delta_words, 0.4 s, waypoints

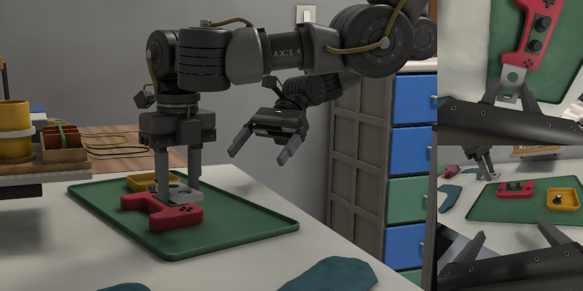R 77 247 1114, -53 54 -65, -78 0 63, 110. L -62 245 860, 0 100 0, 86 0 52, 42. Camera 1108, 0 20 98, 100 0 0

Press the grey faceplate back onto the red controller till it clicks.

R right 0 L left 20 up 2 away 93 tipaway 0 close 12
